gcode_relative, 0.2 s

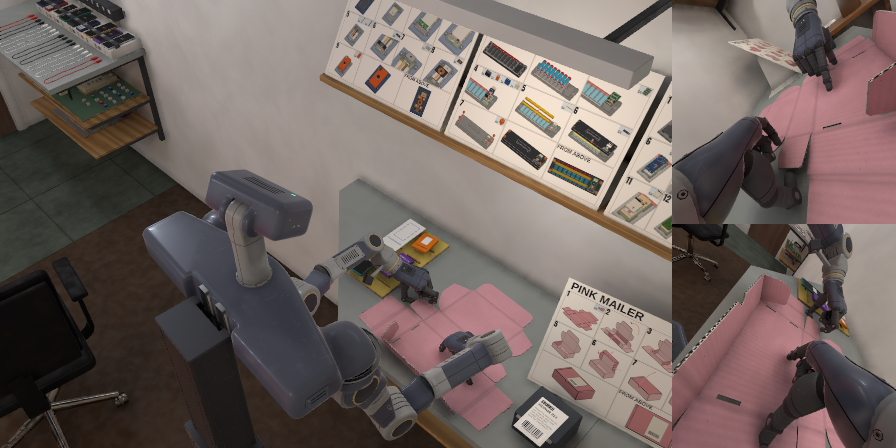R 505 -121 10, 2 3 -100, 17 99 3, 78, tips 14 -18 119, 15 106 124, 6 44 74, -10 40 67, -21 39 60. L 591 92 8, 14 -28 -95, -42 85 -32, 28, tips 19 -17 106, 16 -78 107, 6 -43 74, -10 -40 66, -21 -39 60. Base. Camera -368 -810 1545, 44 59 -68, 78 -63 -5

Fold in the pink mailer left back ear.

T1 G91 G1 X-0.3 Y-0.2 Z0.2 A0.0 B0.0 C0.0 S63.0
T2 G91 G1 X-0.5 Y-1.5 Z-2.2 A0.2 B0.2 C0.3 S28.4
T2 M100 (thumb) -1.0 0.1 0.0
